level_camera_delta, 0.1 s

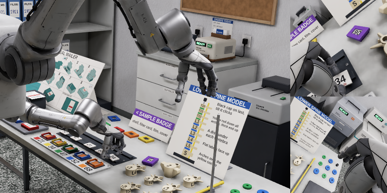R 153 382 1308, 0 100 0, 77 0 64, 104, tips 9 -10 133, 25 112 135, 7 113 135, -11 113 131. L -89 763 1693, 0 100 0, -74 0 -67, 14, tips 16 -29 122, 18 -71 123, 7 -47 76, -11 -43 68. Base. Camera 782, 1 29 96, 100 -5 0

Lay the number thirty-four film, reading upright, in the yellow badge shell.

R500500500 L494483504500500500486t501494498i501506498m500500497r500500498 B500500500
